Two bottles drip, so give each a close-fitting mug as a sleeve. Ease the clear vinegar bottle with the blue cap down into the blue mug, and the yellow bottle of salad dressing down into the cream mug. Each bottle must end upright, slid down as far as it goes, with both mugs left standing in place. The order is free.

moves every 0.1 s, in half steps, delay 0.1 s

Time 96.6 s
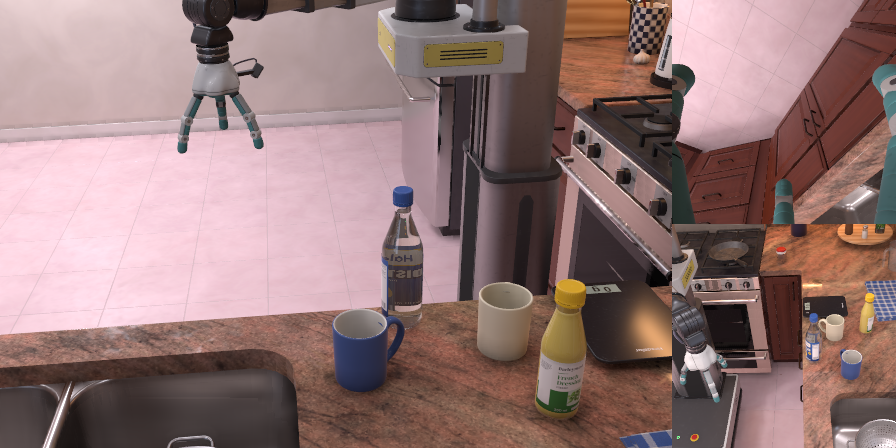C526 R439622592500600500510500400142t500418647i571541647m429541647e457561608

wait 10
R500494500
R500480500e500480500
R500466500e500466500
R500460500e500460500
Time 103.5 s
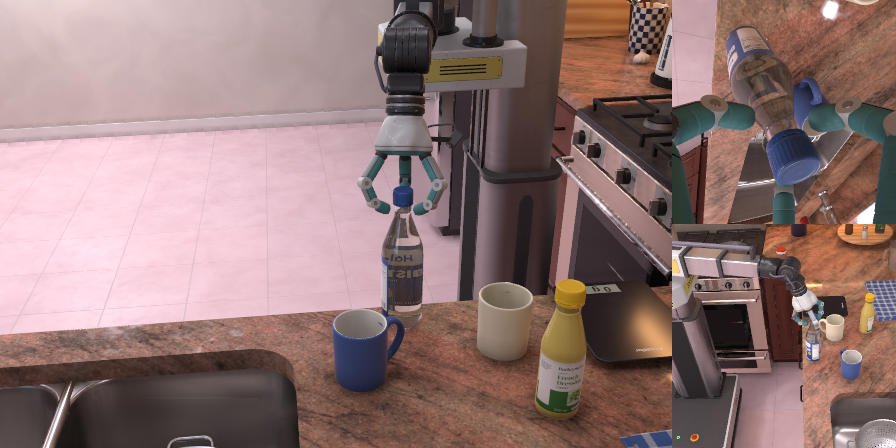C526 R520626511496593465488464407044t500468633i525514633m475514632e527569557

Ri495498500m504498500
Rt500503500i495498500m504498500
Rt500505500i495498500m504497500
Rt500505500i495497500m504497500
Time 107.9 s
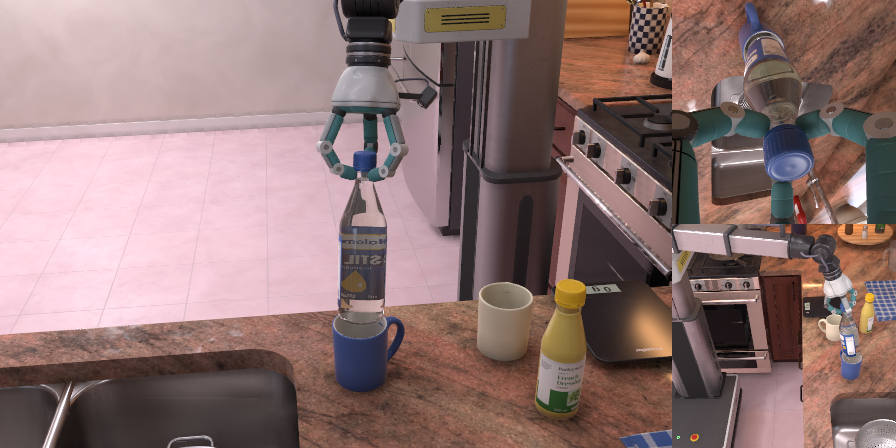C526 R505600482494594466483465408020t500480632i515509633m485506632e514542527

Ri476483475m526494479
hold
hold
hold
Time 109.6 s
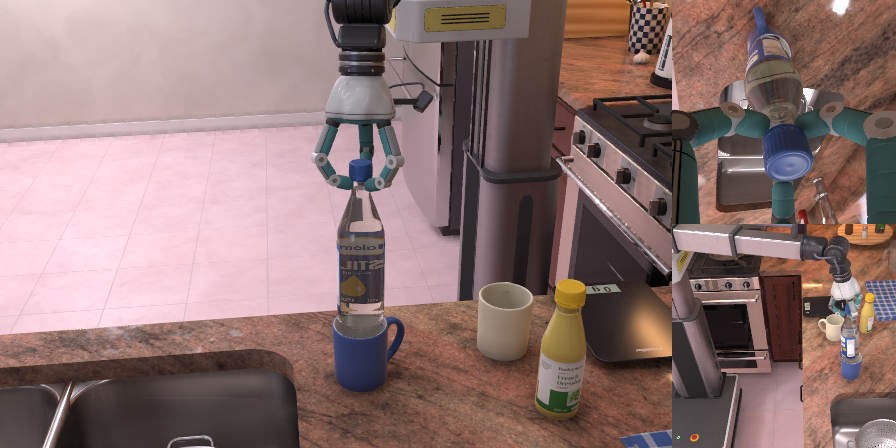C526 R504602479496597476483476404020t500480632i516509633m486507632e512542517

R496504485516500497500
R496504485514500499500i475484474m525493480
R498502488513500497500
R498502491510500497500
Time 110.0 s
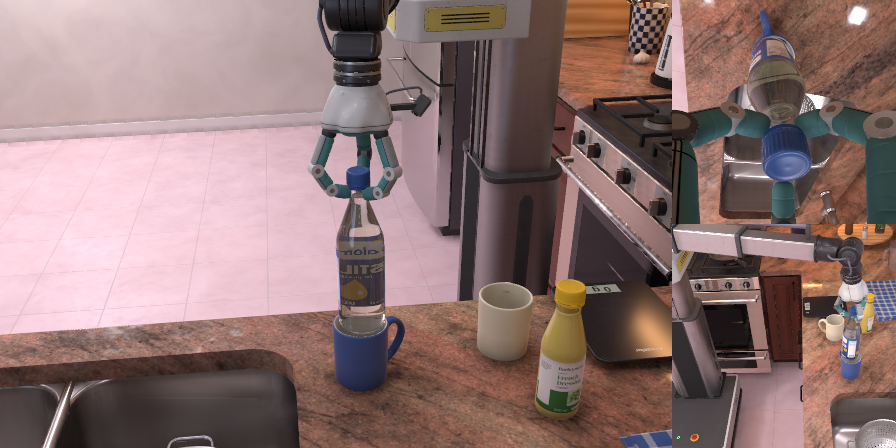C526 R503603475499599489482489402020t500480632i516509633m486507632e510542507

R498500494
hold
R500498503
hold
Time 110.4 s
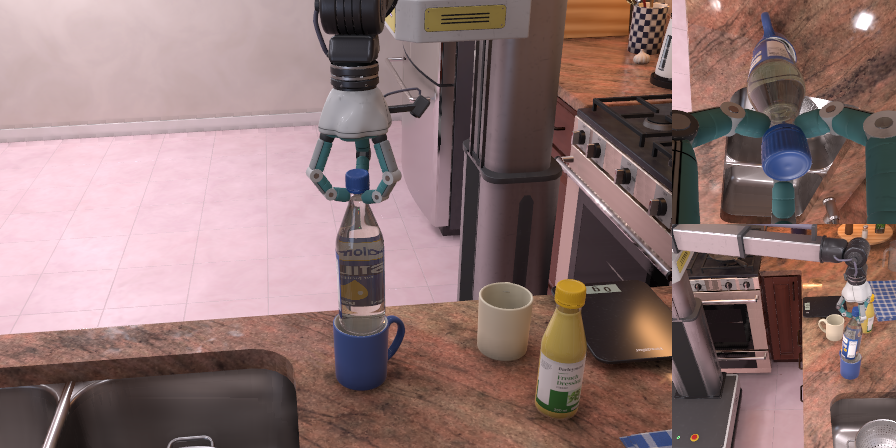C526 R503603474500600492482492402020t500480632i516509633m486507632e509542502

hold
hold
hold
hold
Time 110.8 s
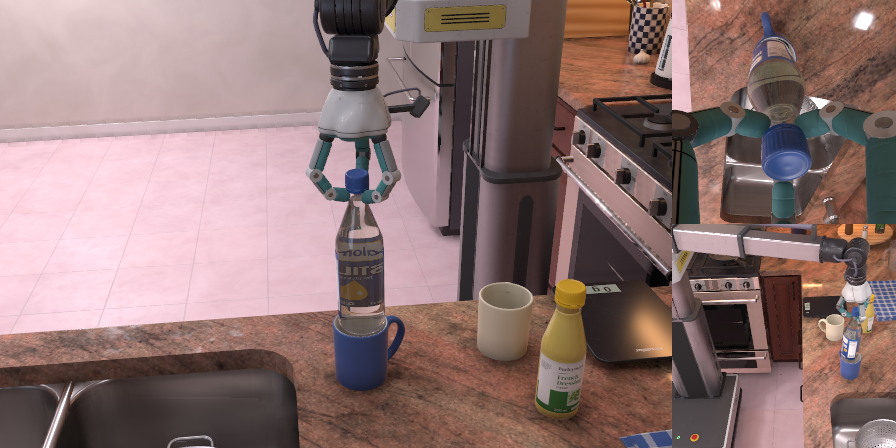C526 R503603474500600492482492402020t500480632i516509633m486507632e509542502

hold
R501498502498500501500
R501498502494500502500
R500498500493500501500
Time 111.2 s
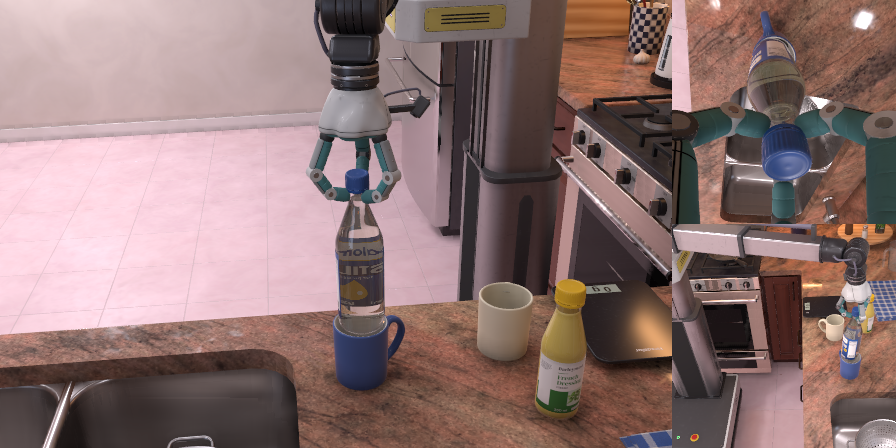C526 R503603474499600491482491402020t500480632i516509633m486507632e509542503

R498496501493500501500i475484473m525494481
hold
hold
hold
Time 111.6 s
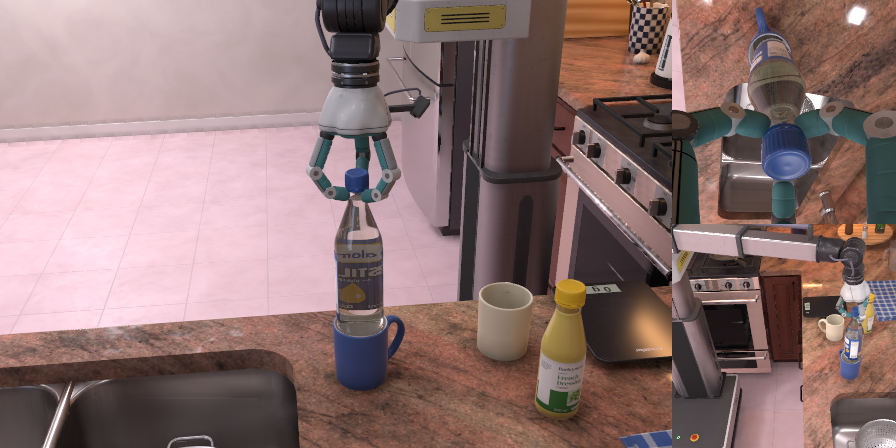C526 R503603474499599488482487402020t500480632i516509633m486508632e509542505

hold
R501500502e501506502
R501508502e501514502
R500522500e500526500
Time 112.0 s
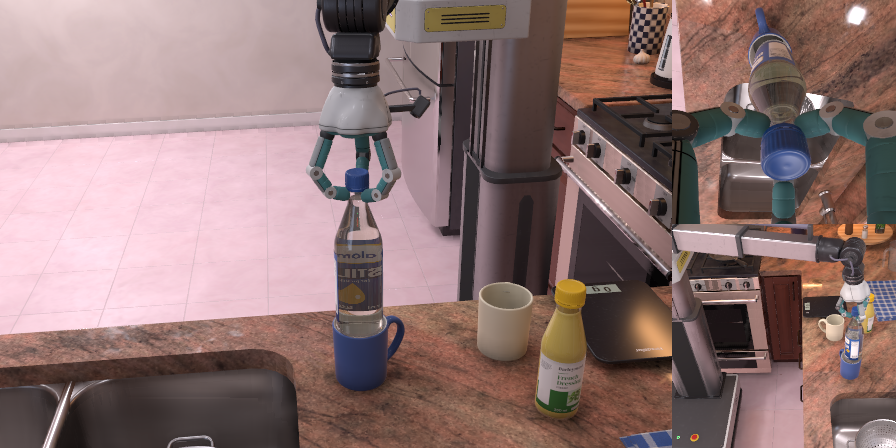C526 R503603474499599487482487402020t500480632i516509632m486508632e509542505

R500540500e500536497
R499554498e500544497
R499556498i475487480m522484478e499546496
R497562487t500517490i476488483m520483482e499546496
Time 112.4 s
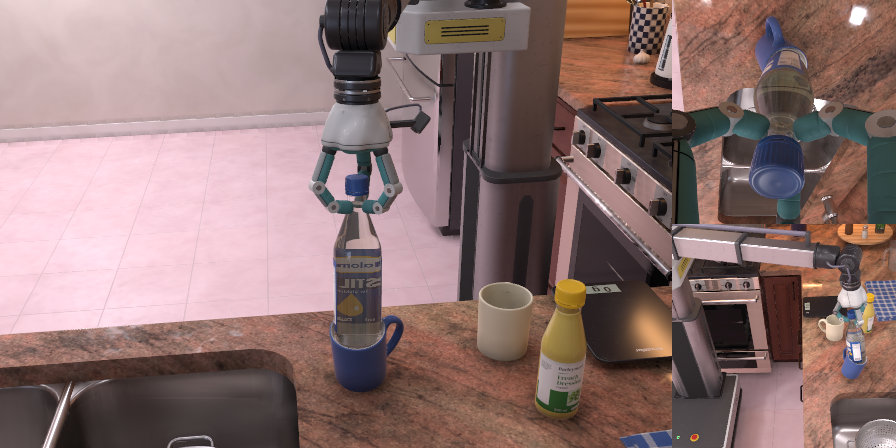C526 R503609476498599487482487402020t500479630i515508628m489512629e509549506

R496508480502500499500
Ri477488486m519484486
R499508480
hold
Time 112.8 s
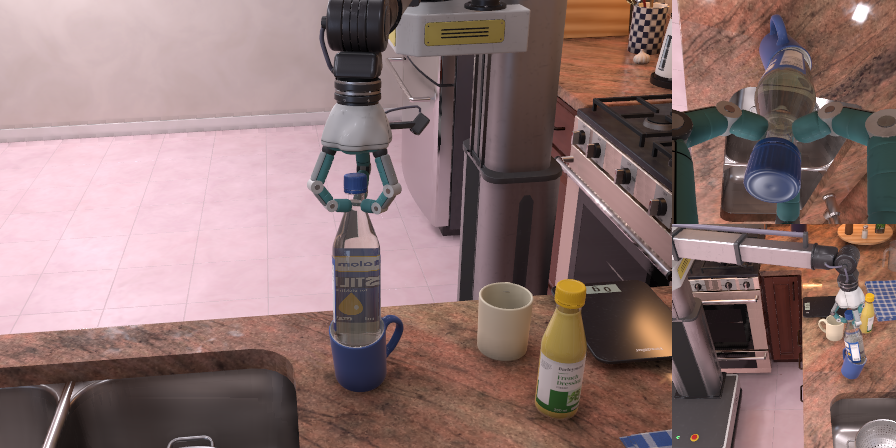C526 R503610477497599487482487402020t500478628i515507627m488512627e510550507

R498508481
R497506484
R497496484
R497482484e498478494
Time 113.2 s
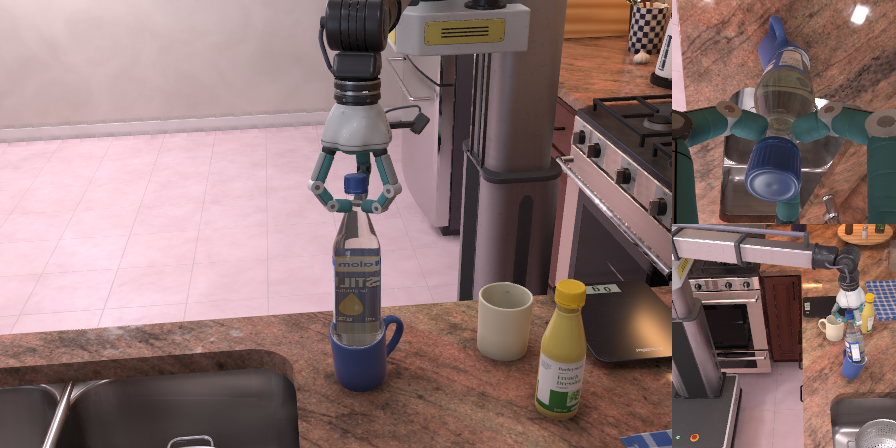C526 R503609477498599487482487402020t500478629i515507627m488512627e510549507

R498468488i477489483m520484483e498468494
R500462497t500519488i477489479m520484479e500468497
R501470504
hold
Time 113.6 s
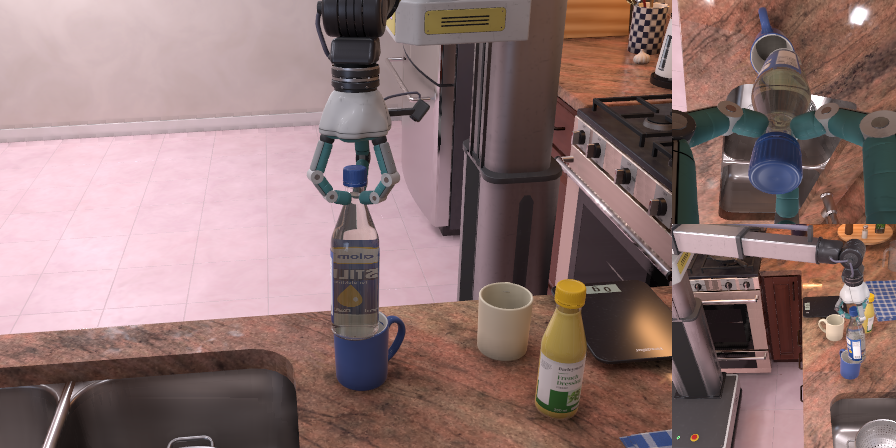C526 R502604474498599488482488402019t500478631i514506631m489511632e509543505

Ri477488478m521484477
hold
hold
hold
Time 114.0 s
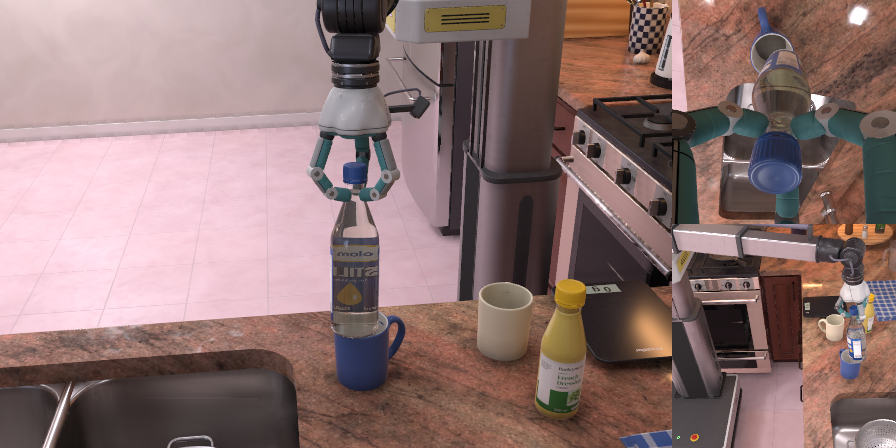C526 R503603474498599488482488402019t500478632i514506631m489511632e509542505

R501500504
R502500506503500500500
R504498505504500499500
R503498503507500499500
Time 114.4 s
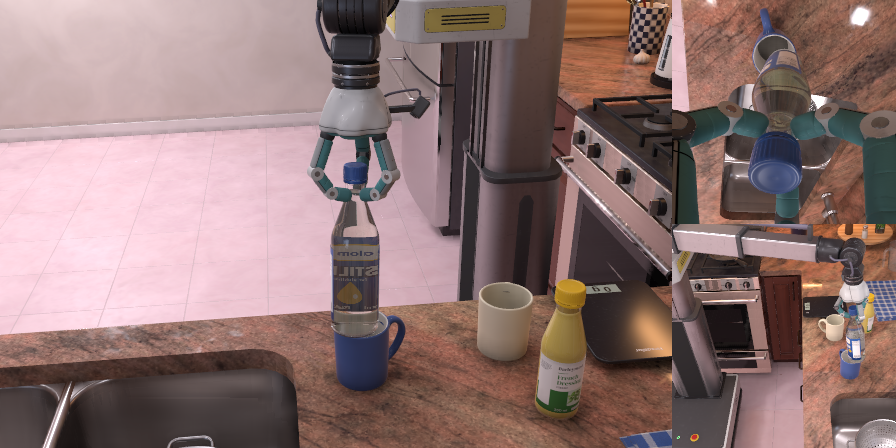C526 R503603475498599490482489402019t500478632i514506631m489511632e509542505

R504500502509500498500
R503500500510500500500
R503500500510500500500
R503498500510500497500
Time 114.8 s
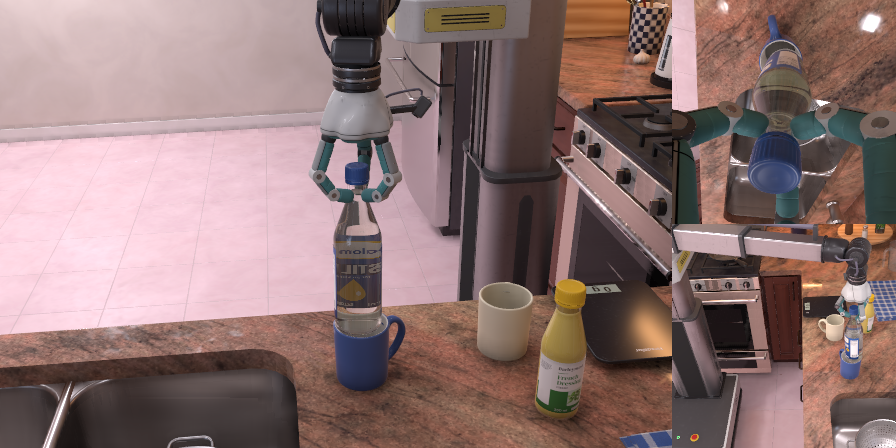C526 R503604475499600497482497402019t500478632i514506631m489511632e509542501

R502498499510498497500
R502498499509498498500i478488478m521484476
R502498499506500501500
R502498499504500499500
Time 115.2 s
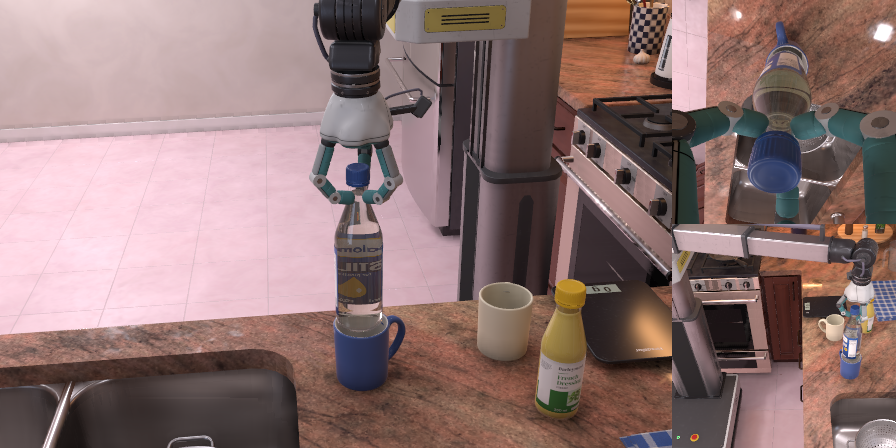C526 R504604474501600504483504402019t500478632i514506631m489511632e509542496

hold
R498498501
hold
hold
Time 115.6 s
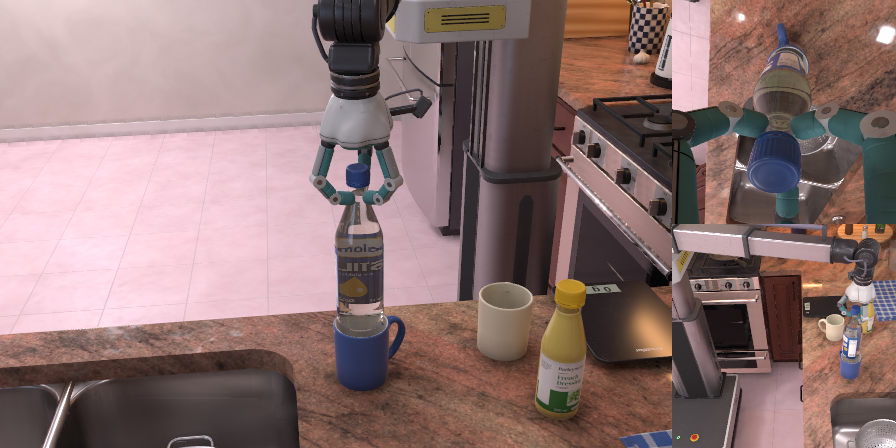C526 R504604474502600505483505402019t500478632i514506631m489511632e508542495

R501498502
hold
R501498502497500500500
R500498500
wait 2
R501498502
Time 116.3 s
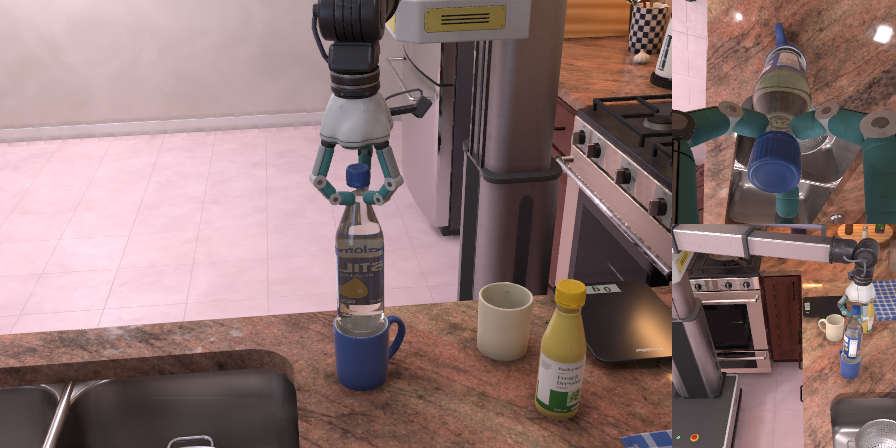C526 R504604474502600504483504402019t500478632i514506631m489511632e508542495

hold
hold
R500506503e500514500
R500522503e500526500
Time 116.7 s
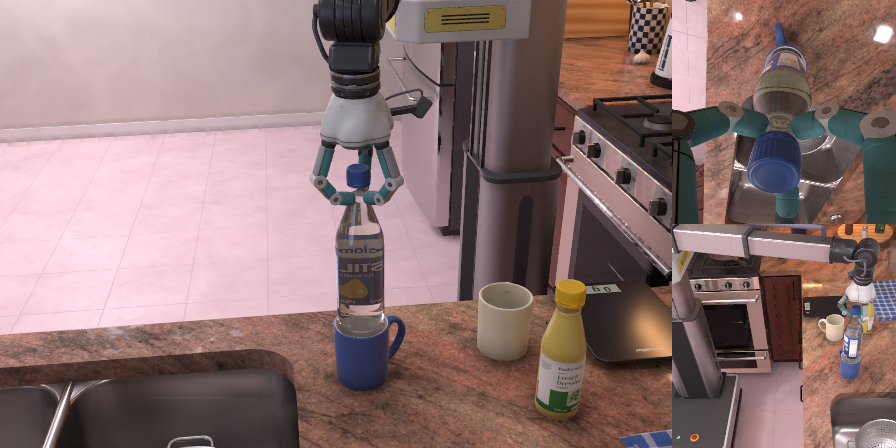C526 R504604474502600504483504402019t500478632i514506631m489511632e508542495

R500538503e500538500
R500550500t500518488i478487478m521484475e500544500
R501552502e500544500
R501550502e500544500
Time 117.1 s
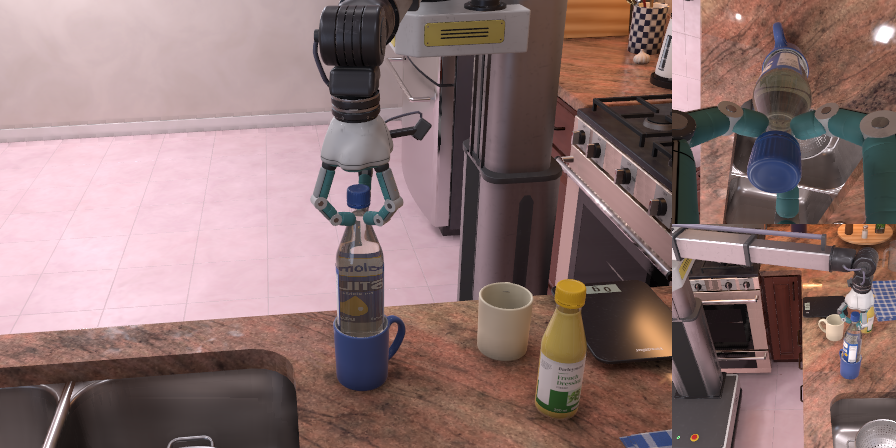C526 R504612474502600504483504402019t500478632i514506631m489511632e508549495

R500550503e500544500
R500548503e500544500
R500548503e500544500
R501540502e500544497
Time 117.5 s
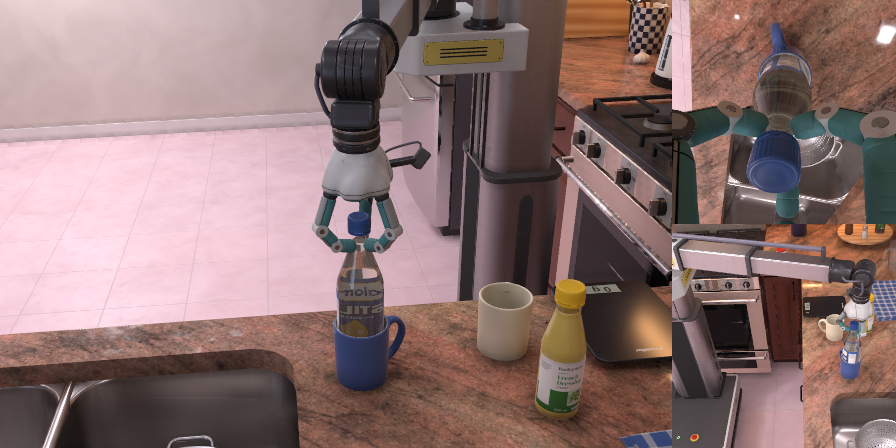C526 R504622474502600504483504402019t500478632i514506631m489511632e508559495

R500524500e500532497
Re499514498
Rt500519487i477489479m520484479
R500500500
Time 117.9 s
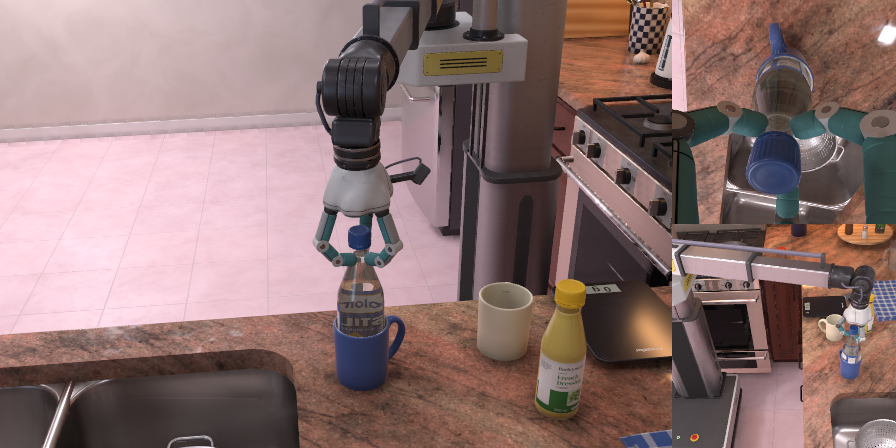C526 R504627474502600504483504402019t500478631i514506631m489511631e508565495

hold
hold
R500506500t500511494i486493490m512490490
Rt500501499i498499499m502499499
R500504500t500499500i500500501m500500501
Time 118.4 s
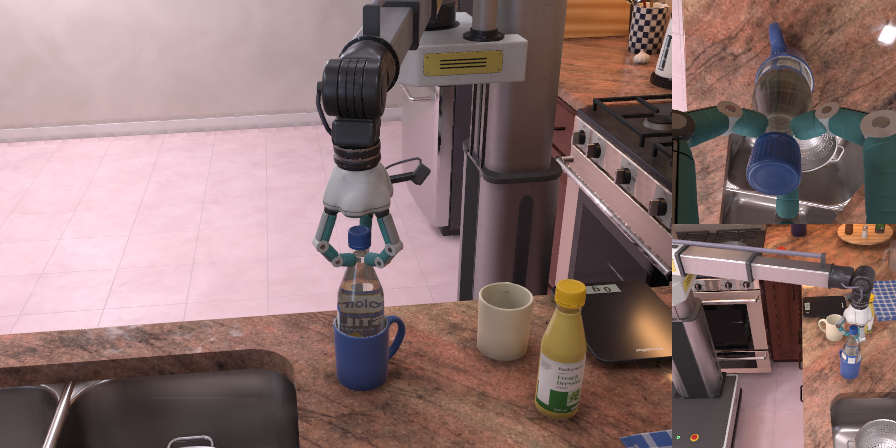C526 R504627474501600504483504402019t500478631i514506631m489511630e508565495

Rm499500501
Rt500499501i501501502m499501502
Rt500499500i501501500m498501502
Rt500496500i504502500m494503503
Rt500492501i510507500m486506504
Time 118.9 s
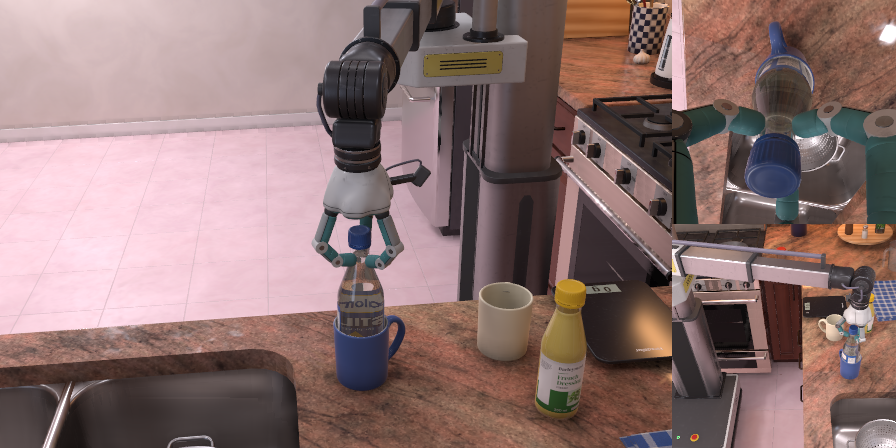C526 R504627474501600504483504402022t500475632i516507631m489510629e509566495

Rt500490503i512508501m480508505
Rt500494502i509507501m478509505
Rt500499500m479508505
Rm481507506
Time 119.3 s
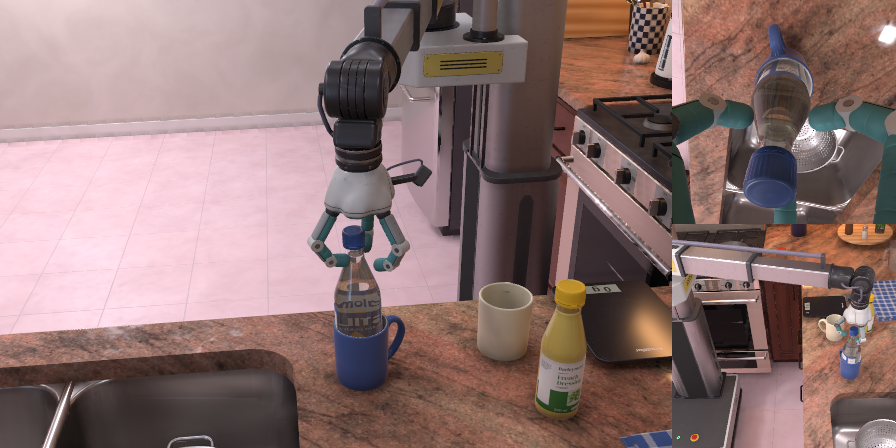C526 R504627474501600504483504402046t500466634i527515632m475515630e509566495

Rm497501502
Rm506497500
Rm509496499
Rm507497499
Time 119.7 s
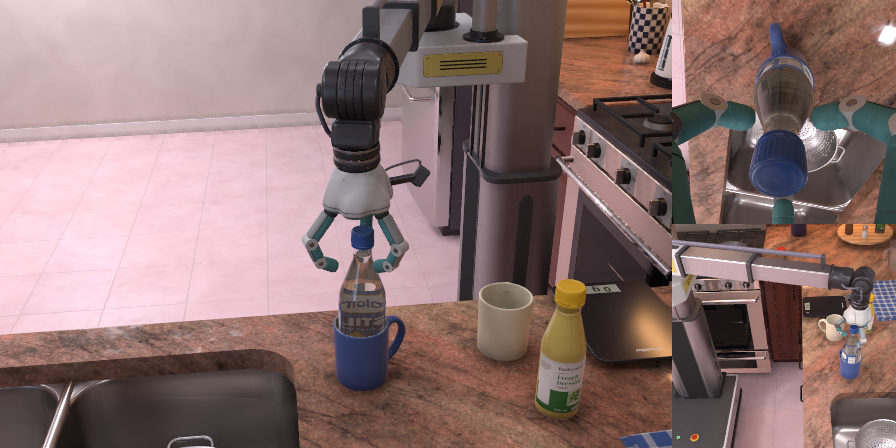C526 R504627474502600504483504402051t500468633i528515632m467518634e508566495

hold
hold
hold
hold
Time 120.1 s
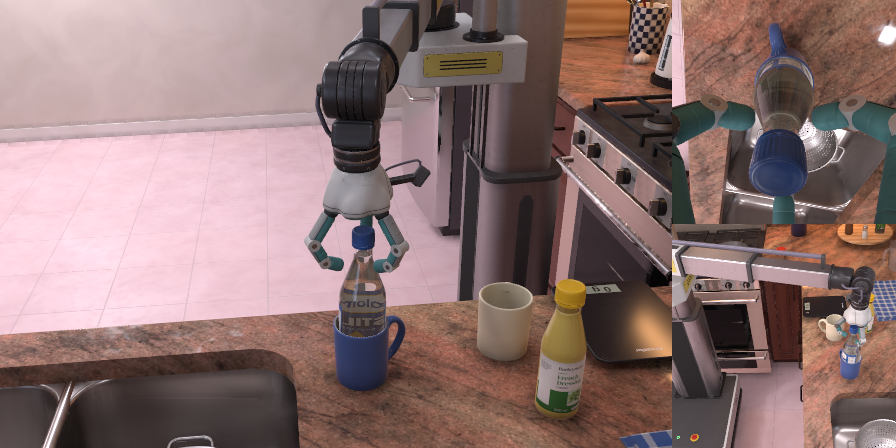C526 R504627474502600504483504402048t500468633i528515632m472516633e508566495

hold
hold
hold
hold
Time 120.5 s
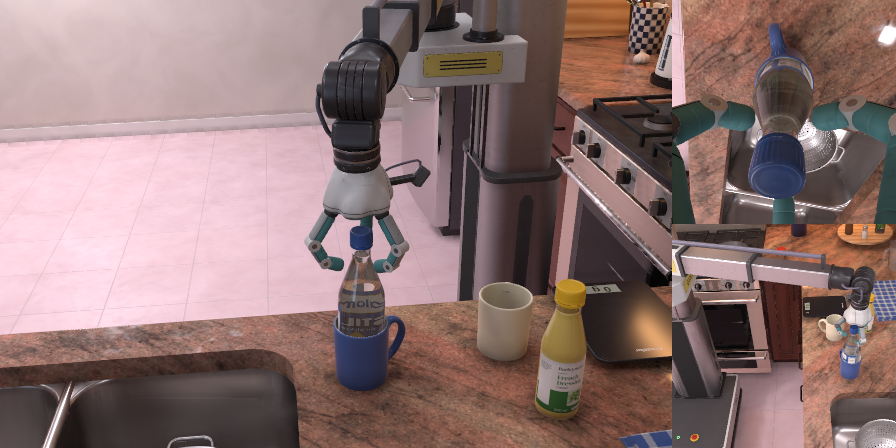C526 R504627474502600504483504402048t500468633i528515632m472516633e508566495

R500492500e500494500
R500480500e500480500
R500464500e500466500
R500450503e500458500
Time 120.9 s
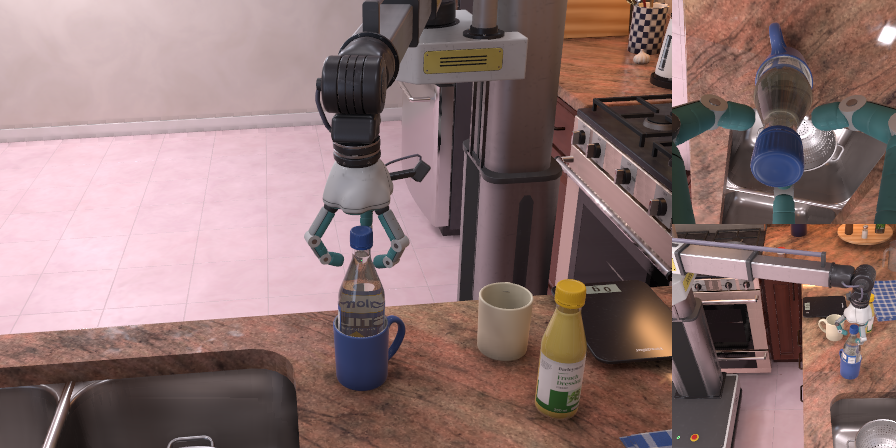C526 R504626474502600504483504402048t500468633i528515632m472516633e508564495

R500442503e500456500
R500442500e499456498
R500444500e499456498
R500444500e500456500
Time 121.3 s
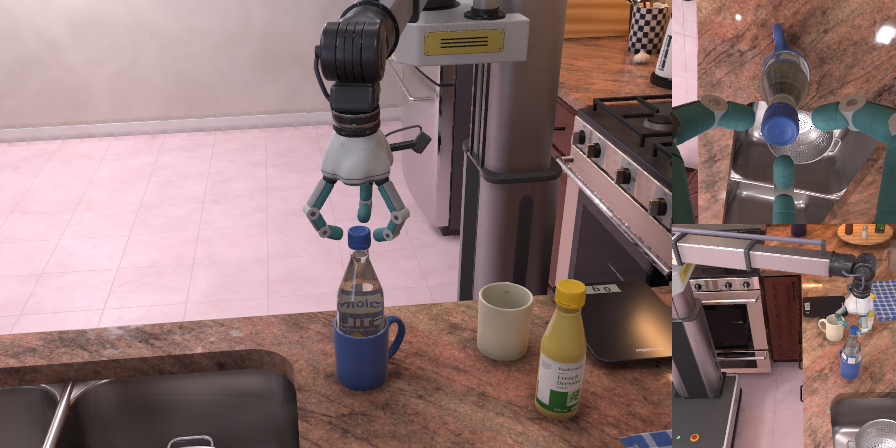C526 R504614474502600504483504402048t500468633i528515632m472516633e508554495

R500450500e500456500
R500464500e500464500
hold
hold
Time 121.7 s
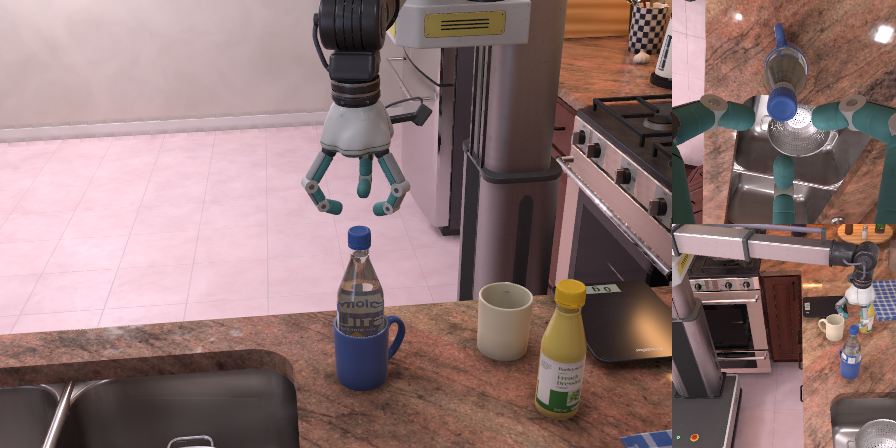C526 R504606474502600504483504402048t500468633i528515632m472516633e508545495

R500502500
hold
hold
R523498494497498500500t500498503i503502504m497502503
R551500487493494501500t500496505i505503506m496502505
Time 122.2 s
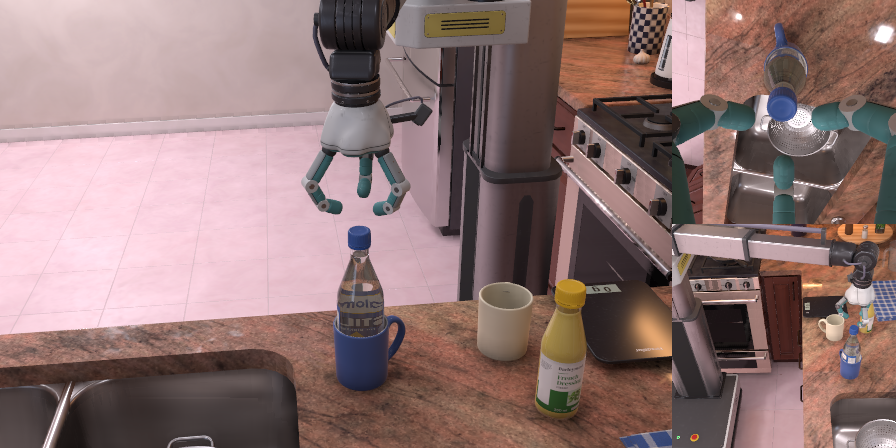C526 R504606474502600504483504402048t500468633i528515632m472516633e508545495

R577500481487490503500i504503505m496502505
R592498477483488504500
R599496476478488502500
R602494476476488502500
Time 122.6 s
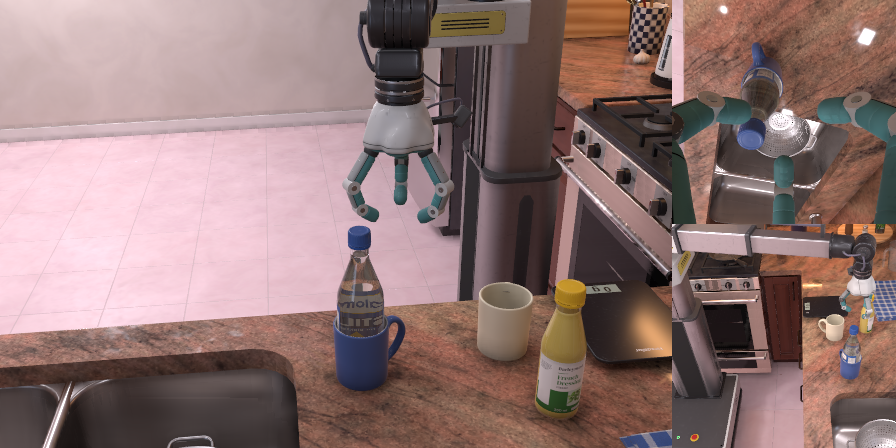C526 R519606470500600495489495401057t500464638i532519638m468518638e523545497

R602492476476488502500
R601490475476490502500
R599490473477490501500
R599490473482488500500
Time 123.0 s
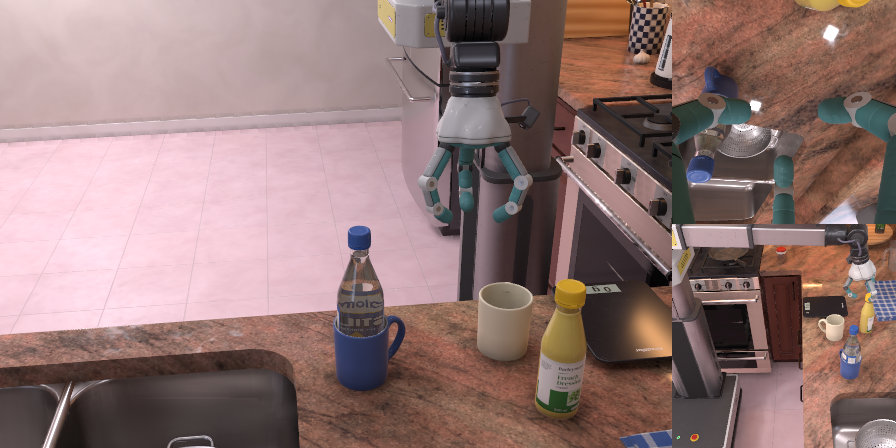C526 R541605464499597477498477403058t500464638i532519638m468518638e543545502

R599492476484488500500
R596492476489488499500
R579494480492490499500
R557496484494494499500
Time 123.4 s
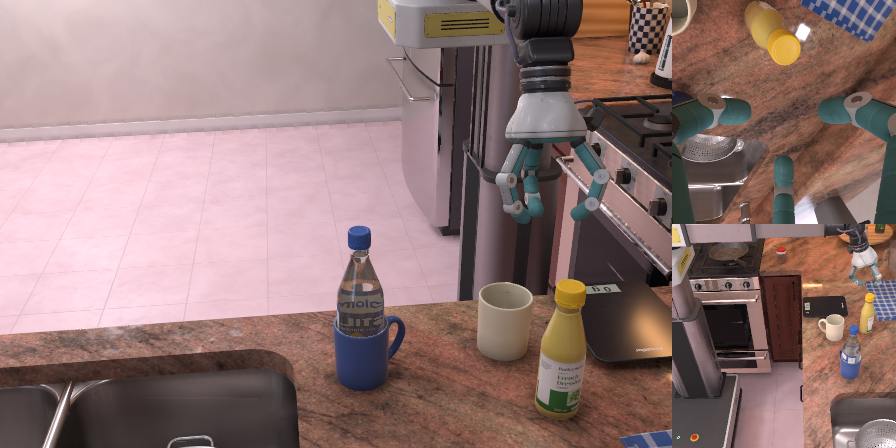C526 R563603458502594466507466406058t500464638i532519638m468518638e561545503

R528498493
hold
hold
hold
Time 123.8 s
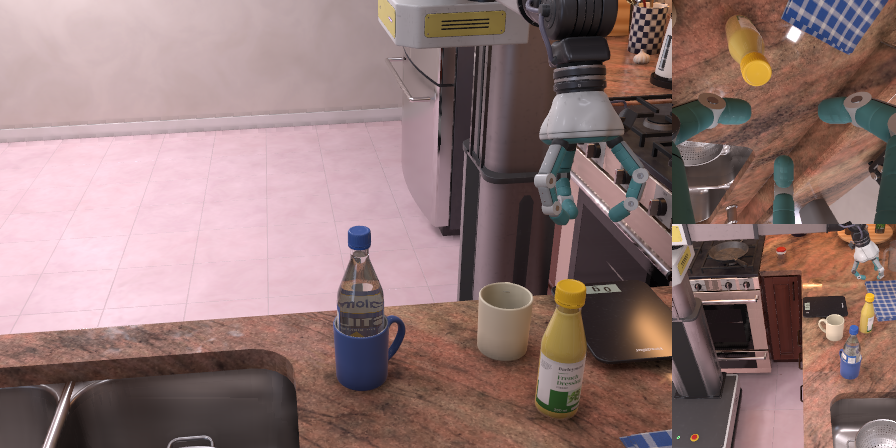C526 R571602455503593464509464407058t500464638i532519638m468518638e568545502

R500506500e497506500
R500518500e500520500
R500534500e500532500
R500546500e499542498
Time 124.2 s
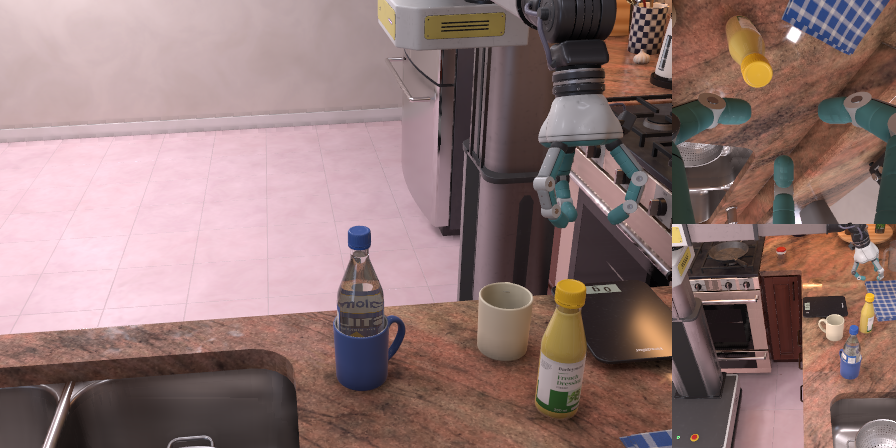C526 R571604455503593464509464407058t500464638i532519638m468518638e567546502

R500556500e501544494
R500558500e499544493
R498554501e499544498
R500554503e498544501
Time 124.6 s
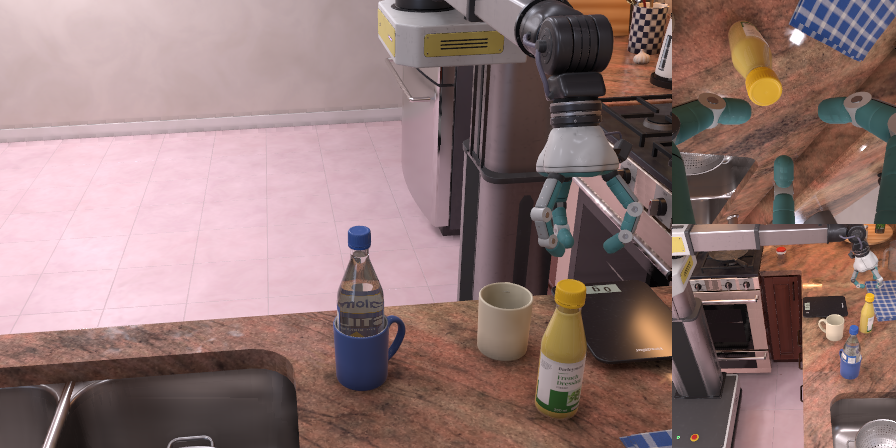C526 R571613455503594465509465407058t500464638i532519638m468518638e567556501

R501554502e500544500
R500554500e500544500
R500554500e499544498
R500552500e500544500
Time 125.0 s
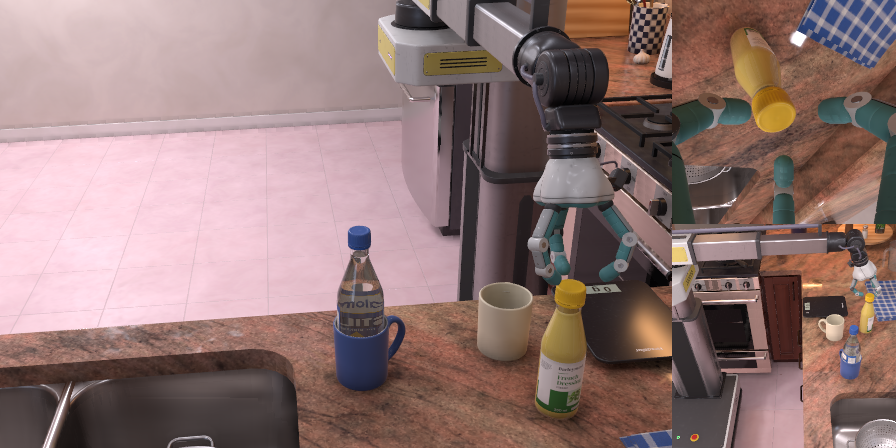C526 R571623456503594466509465407058t500464638i532519638m468518638e567566501

R500550500e500544500
R500544500e498544504
R500532500e498534507
R500514503e498516504
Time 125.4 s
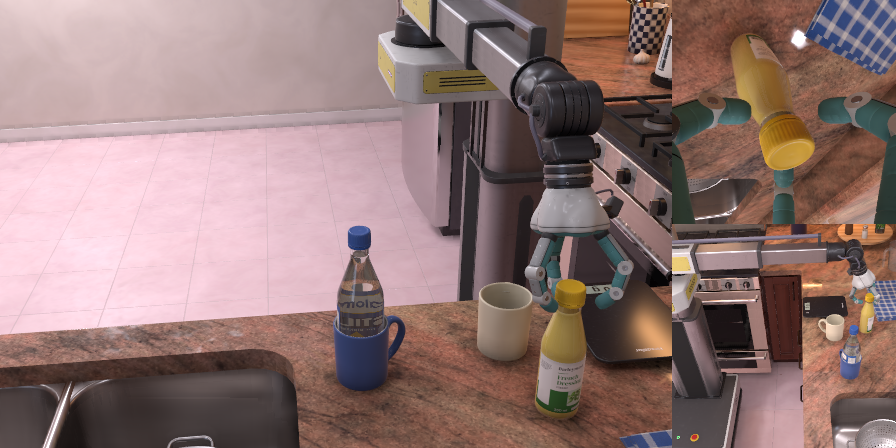C526 R571633455503594465509465407058t500464638i532519638m468518638e567576501

hold
R500498500
hold
R500500500
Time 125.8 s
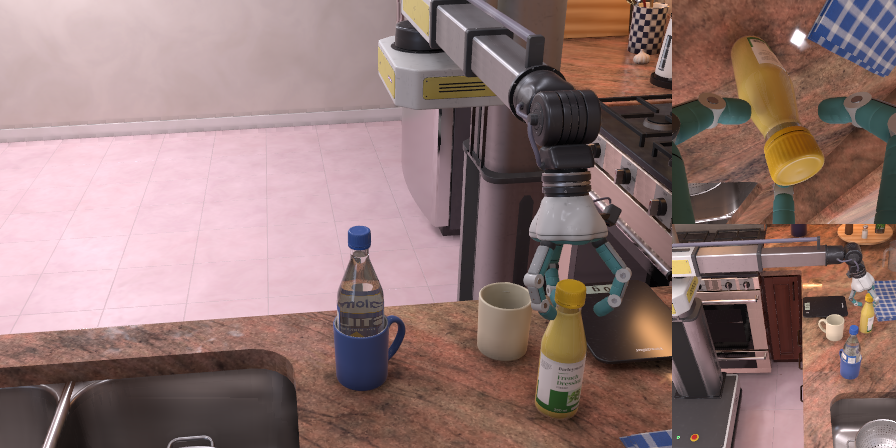C526 R571636456503593464509464407058t500464638i532519638m468518638e567578502

Rt500502498i498499498m502499498
R500500500t500507495i495497494m505498494
R500500497i495497495
R499500496t500503497i496497497m504498497
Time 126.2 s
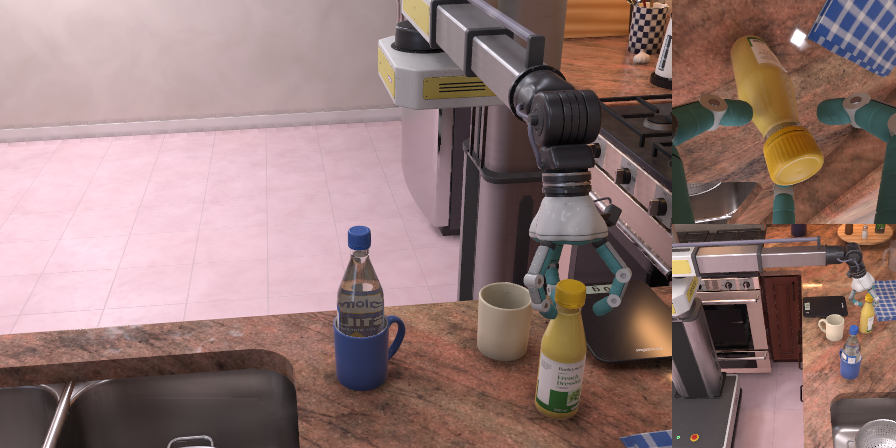C526 R571636455503593464509464407053t500466636i530518636m470517636e567578502

Ri496498499m504497499
hold
Ri495497500m505497500
Rt500502500i495497500m505497500
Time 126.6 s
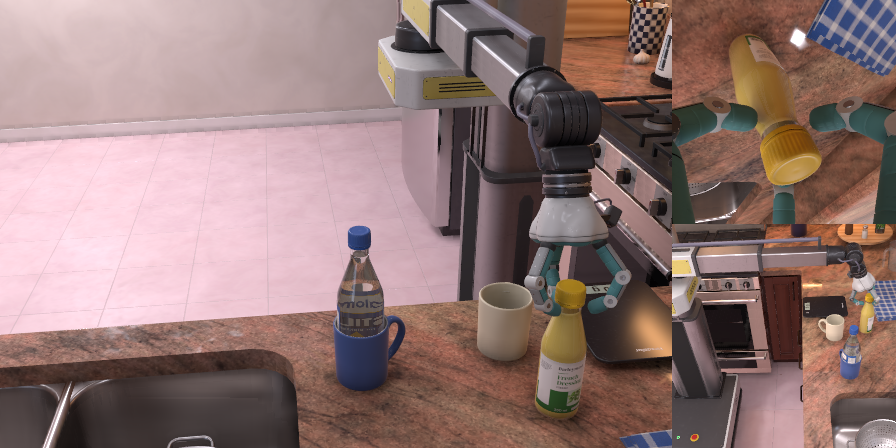C526 R570636455503593464509464407043t500469633i525515633m475514633e567578501

Rt500503500
Ri495497500m505497500
Rt500504500i495497500m505497500
Rt500505500i495497500m501500500
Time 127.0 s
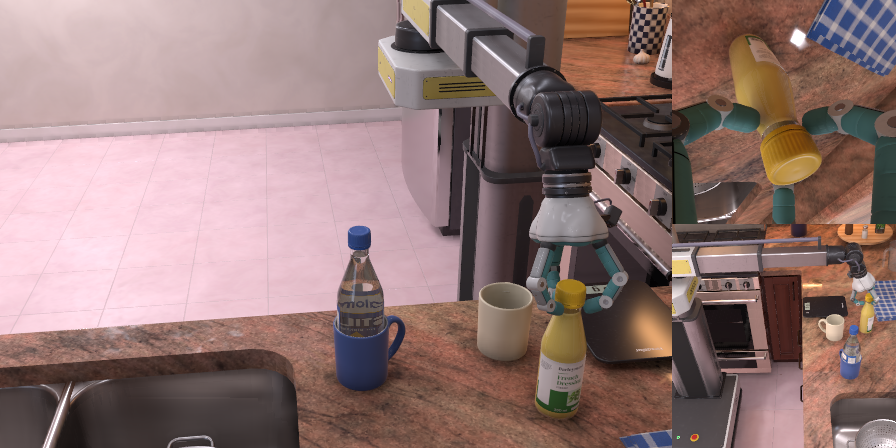C526 R570636455503593464509464407034t500472633i520512633m479512633e567578501

R500500500t500505500i500500499
Rt500507496i490494493m511494493
Rt500513491i481488484m521487484
Rt500514491i480487484m522487483
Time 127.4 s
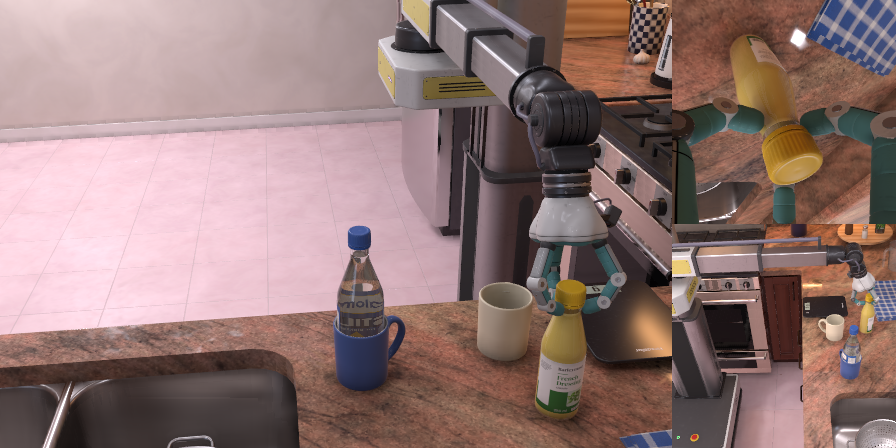C526 R570636455503593464509464407031t500475633i519512634m480512634e567578501

Rm520488485
Rt500513493i481489485
hold
Rt500516491i478487481m523487481
